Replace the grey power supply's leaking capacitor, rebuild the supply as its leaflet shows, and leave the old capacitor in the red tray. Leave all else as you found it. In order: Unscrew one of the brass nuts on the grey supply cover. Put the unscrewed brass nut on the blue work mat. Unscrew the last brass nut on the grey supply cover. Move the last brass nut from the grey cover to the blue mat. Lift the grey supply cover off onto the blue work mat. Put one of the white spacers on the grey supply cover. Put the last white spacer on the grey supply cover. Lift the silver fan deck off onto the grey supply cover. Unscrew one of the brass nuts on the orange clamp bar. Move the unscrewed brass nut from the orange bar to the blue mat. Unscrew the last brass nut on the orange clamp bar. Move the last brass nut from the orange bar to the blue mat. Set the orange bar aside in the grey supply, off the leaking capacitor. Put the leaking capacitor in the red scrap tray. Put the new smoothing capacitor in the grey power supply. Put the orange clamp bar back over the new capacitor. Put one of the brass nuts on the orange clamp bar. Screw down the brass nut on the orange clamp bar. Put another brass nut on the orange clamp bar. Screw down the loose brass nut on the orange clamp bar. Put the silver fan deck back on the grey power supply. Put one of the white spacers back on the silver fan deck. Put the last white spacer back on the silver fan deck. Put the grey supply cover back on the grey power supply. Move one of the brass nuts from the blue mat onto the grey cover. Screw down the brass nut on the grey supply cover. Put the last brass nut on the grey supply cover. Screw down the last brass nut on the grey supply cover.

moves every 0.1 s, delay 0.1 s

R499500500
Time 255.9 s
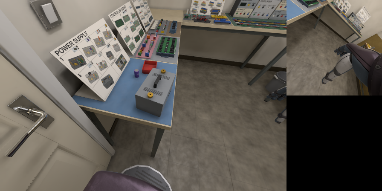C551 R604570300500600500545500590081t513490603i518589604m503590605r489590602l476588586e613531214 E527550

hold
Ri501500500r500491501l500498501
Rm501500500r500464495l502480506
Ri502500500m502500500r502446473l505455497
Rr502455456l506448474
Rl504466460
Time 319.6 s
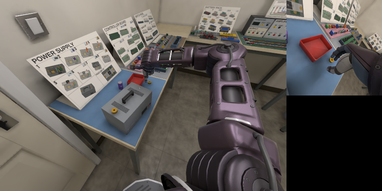C546 R502595381500600501511499599027t513519605i521559605m505559605r492534553l482533547e559536327 E469546

R477466456499520500500r500500502l500500501e476463498
R475470454499520500500r500500502l500500501e465448493
R475475451499521499500r500500501l501500501e455440486
R475480449499523499500l501500501e448441480
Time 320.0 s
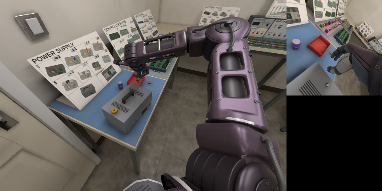C546 R492584363499600500537500593027t513519605i521559605m505559605r492534555l482533549e547518324 E469546

R475482449500524499500l501500501e446448475
R475485449500524500500l500500501e445456472
R475489448499523500500e446465470
R474493447499524500500e447473469
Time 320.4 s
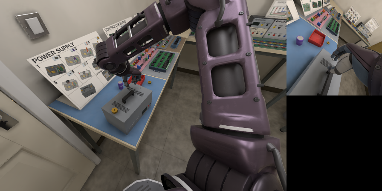C546 R483578343500600501564500577027t513519605i521559605m505559605r492534555l482533550e526500313 E469546

R473497447499524500500e448481469
R473502449499523500500e452489472
R475506454499521500500e457496476
R481509463499516500500e465499480
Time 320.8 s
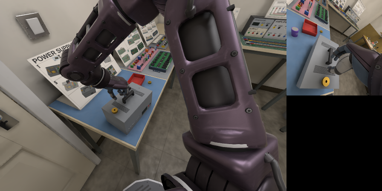C546 R474578324500600501585500553027t513519605i521559605m505559605r492534555l482533550e507495302 E469546

R487508475499511500500e473499482
R493506486499506500500e483498487
Re492499493
R499500498500501500500
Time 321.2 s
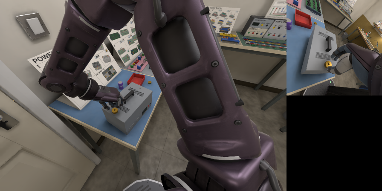C546 R471581317500600500590500544027t513519605i521559605m505559605r492534555l482533550e500494297 E469546

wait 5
R500500499
hold
hold
R500506499
R501513499e498508509
R500515499e498510511
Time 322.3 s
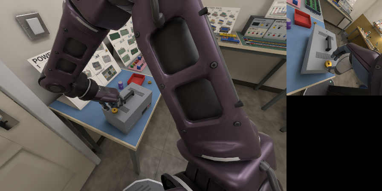C546 R471581317500600500590500544027t513519605i521559605m505559605r492534555l482533550e499494297 E469546

R500513499e497508508
R500508499e497504503
hold
hold
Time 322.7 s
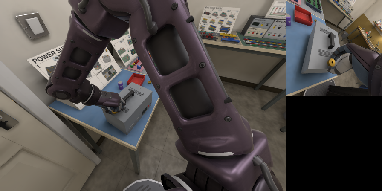C546 R471587317500600500590500544027t513519605i521559605m505559605r492534555l482533550e498498300 E469546

hold
R499500499500499500500t500506500i499496501m500495500
hold
R500500499500499500500t500506500i500495500m500495500
R500499499500498500500i500493500m500499500
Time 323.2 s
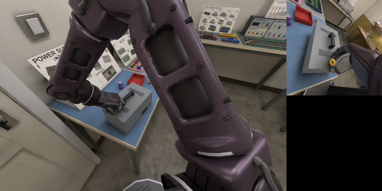C546 R471587317500600500589500545020t513523605i520556606m505556606r492534555l482533550e498498300 E469546

Rt500506498i500496499m500497499
Rt501515495i499493498m500493497r500500498l500500498
R499500499500499500500t502524491i498489495m499489495
R499500499500498500500t502525490i498488495m499489495r500500497l501500498
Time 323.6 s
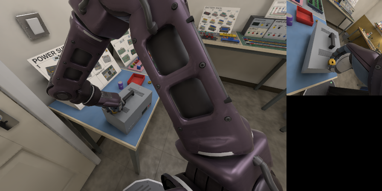C546 R471587317500600500589500546018t513524604i520554606m505555605r492534555l482533549e498497300 E469546

R500499499i498487496l501501498
R500499499500498500500m500489495r500500498
R500499499500494500500t503523491r500500498l500500498
R500499499500488500500t504523491r500500498l500500498
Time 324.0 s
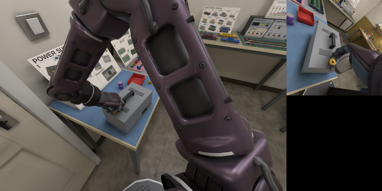C546 R471587317500600500587500549016t512526604i521554606m504554605r492534552l483534547e499497300 E469546

R500499499500480500500
R500499499500473500500m500489496r500500498l500500498
R500499499500466501500
R500499499500460501500e525497512
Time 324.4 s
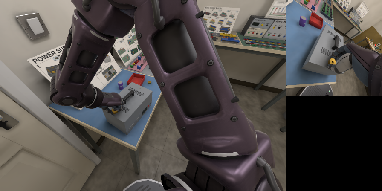C546 R471587317500600500569500573016t514525604i521554606m504553605r492534550l482533544e502495299 E469546

R500499500500453500500t500523491r500501498l500501499e536504524
R499500500500448500500e544510531
R499499500500445501500e550512529
R499499499500444501500e558520531
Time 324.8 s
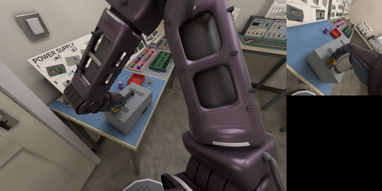C546 R471587317501600499510500599015t514525604i521554606m504553605r492534548l482534543e518497310 E469546

R499500499500444501500r499501499l500501499e567535536
R499500499500444501500e572550535
R499499499501444500500e570555527
R499499500501446500500
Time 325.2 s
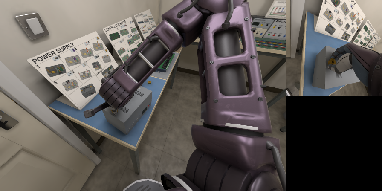C546 R471587317500600499438501578015t513526604i521553606m504554605r491535547l482535542e544514322 E469546

R499500500501450500500
R499500499500453500500
R499499499500456500500e517514500
R498499500500457501500e513525506
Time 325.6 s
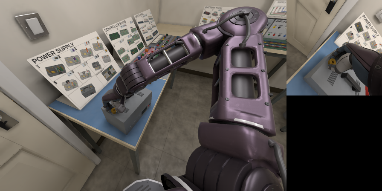C546 R471587317501600500403501523015t513525604i521553606m504554605r491535547l482535542e556521323 E469546

R499499499500457501500
R499500499500454500500
R498500499501450500500
R499500499500446500500
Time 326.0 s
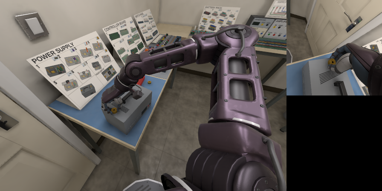C546 R471586317501600500404500472015t514525604i521553606m504553605r491535547l482535542e557529326 E469546

R499500498500444500500
R499500498500444500500t500523491i497487495r500501500e460511511
R499500498500443500500e454497507
R499499498500456499500e462488502
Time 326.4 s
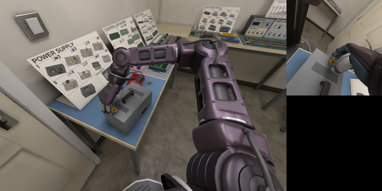C546 R471586317499600500456499410015t514525604i521553606m504553605r491536547l482535542e541536331 E469546

R499499498501477499500
hold
hold
Rt499522492i498488496m500491496
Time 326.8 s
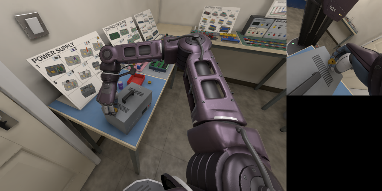C546 R471586317499600499484499401015t514525604i520553605m504553605r491536547l482535542e536534331 E469546

R500499498500502499500t499511497i499494498m500496498
R500499498500507500500t500499500i500501500m500501500
R500499499500525500500t500498500i500503500m500502500
R500499499501545500500t500496500i500504500m500504500e535493494
